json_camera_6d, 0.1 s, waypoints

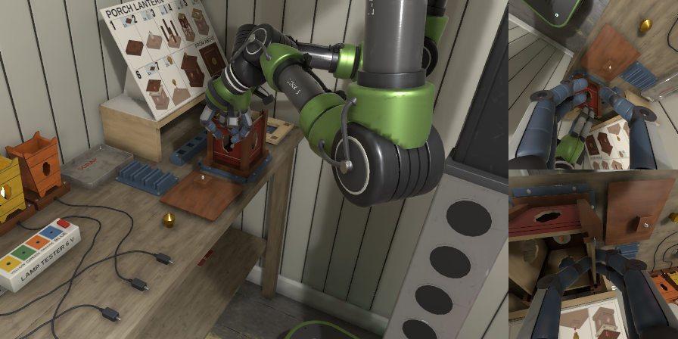R -65 -118 1125, -37 79 48, -38 34 -86, 0, tips 0 -9 144, 12 7 146, -12 7 146. L -60 -78 938, -8 60 80, -100 -2 -9, 17, tips 0 18 145, 12 -17 146, -12 -17 146. Base. Camera 668, 6 -83 -55
{"right": {"position": [-0.065, -0.118, 1.125], "rotation": [0.848, 0.500, -0.177, -0.382, 0.344, -0.858], "gripper": 0.000, "thumb": [0.000, -0.009, 0.144], "index": [0.012, 0.007, 0.146], "middle": [-0.012, 0.007, 0.146]}, "left": {"position": [-0.060, -0.078, 0.938], "rotation": [0.040, 0.802, -0.596, -0.996, -0.018, -0.090], "gripper": 0.017, "thumb": [0.000, 0.018, 0.145], "index": [0.012, -0.017, 0.146], "middle": [-0.012, -0.017, 0.146]}, "base": [0.000, 0.000, 0.000]}

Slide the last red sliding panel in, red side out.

{"right": {"position": [-0.065, -0.116, 1.126], "rotation": [0.849, 0.495, -0.186, -0.389, 0.346, -0.854], "gripper": 0.000, "thumb": [0.000, -0.009, 0.144], "index": [0.012, 0.007, 0.146], "middle": [-0.012, 0.007, 0.146]}, "left": {"position": [-0.060, -0.079, 0.937], "rotation": [0.038, 0.800, -0.599, -0.996, -0.019, -0.088], "gripper": 0.017, "thumb": [0.000, 0.018, 0.145], "index": [0.012, -0.017, 0.146], "middle": [-0.012, -0.016, 0.146]}, "base": [0.000, 0.000, 0.000]}
